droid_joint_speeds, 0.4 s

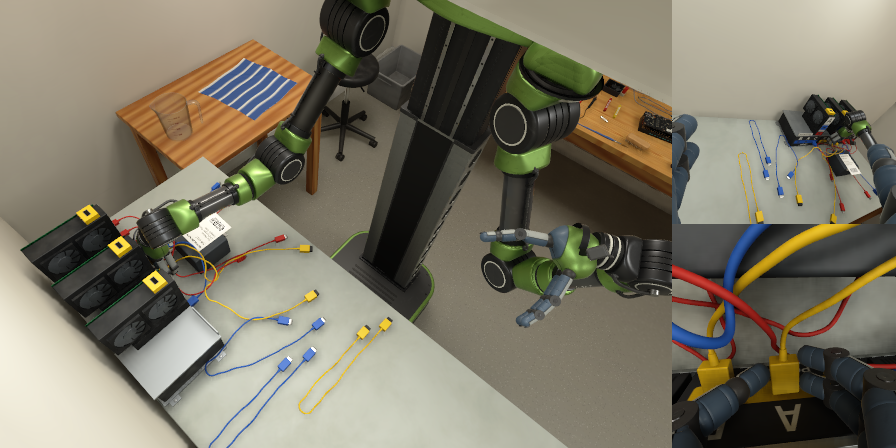R joints 7 31 67 -34 -86 -98, 678 -342 912, 11 8 -99, -5 100 8, 21, tips 0 -20 143, 12 19 146, -12 18 146. L joints 67 19 138 133 -107 100, 367 351 1346, 81 -50 -29, -40 -85 34, 126, tips 0 75 145, 12 -74 147, -12 -74 147. Torso joints 689. Base. Camera 810 294 1934, -46 -31 -83, -65 76 7

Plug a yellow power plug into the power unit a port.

[0.00, -0.08, 0.24, 0.00, -0.12, -0.07, 0.86, 0.000, 0.007, 0.000, 0.000, 0.000, 0.000, 0.000, 0.000, 0.000, 0.00, 0.00, 0.00, 0.00, 0.00, 0.00, 0.00, 0.000, 0.000, 0.000, 0.000, 0.000, 0.000, 0.000, 0.000, 0.000, 0.000, 0.000, 0.000, 0.000]
